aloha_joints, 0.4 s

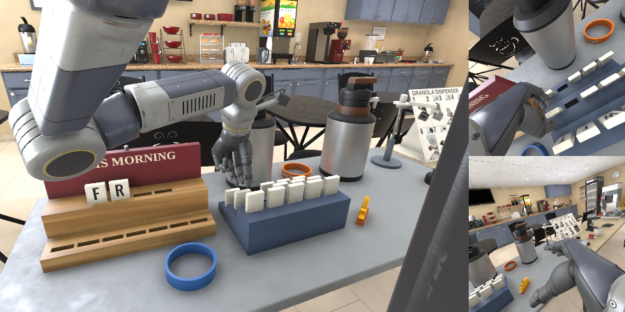R joints 29 -22 46 125 87 -87 -16, 298 -305 1049, 52 62 -58, 85 -45 28, 96, tips 15 -12 123, 21 106 124, 4 106 125, -13 107 122, -28 104 102. L joints 60 39 -96 104 21 -89 77, 418 167 876, -22 -24 -95, -80 -51 31, 30, tips 15 -25 124, 24 -70 125, 6 -69 125, -10 -41 66, -22 -39 60. Torso joints 666. Base. Camera -141 107 1173, 91 14 -39, 16 -99 2
[1.052, 0.676, -1.683, 1.822, 0.373, -1.545, 1.349, 0.31, 0.015, -0.025, 0.124, 0.024, -0.070, 0.125, 0.006, -0.069, 0.125, -0.010, -0.041, 0.066, -0.022, -0.039, 0.060, 0.504, -0.381, 0.798, 2.179, 1.521, -1.519, -0.288, 1.00, 0.015, -0.012, 0.123, 0.021, 0.106, 0.124, 0.004, 0.106, 0.125, -0.013, 0.107, 0.122, -0.028, 0.104, 0.102, 0.666, 0.000, 0.000, 0.000]

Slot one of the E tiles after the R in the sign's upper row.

[1.053, 0.678, -1.680, 1.818, 0.376, -1.542, 1.344, 0.31, 0.015, -0.024, 0.124, 0.024, -0.070, 0.125, 0.006, -0.069, 0.125, -0.010, -0.041, 0.066, -0.021, -0.039, 0.060, 0.504, -0.380, 0.798, 2.179, 1.522, -1.519, -0.288, 1.00, 0.015, -0.012, 0.123, 0.021, 0.106, 0.124, 0.004, 0.106, 0.125, -0.013, 0.107, 0.122, -0.028, 0.104, 0.102, 0.666, 0.000, 0.000, 0.000]
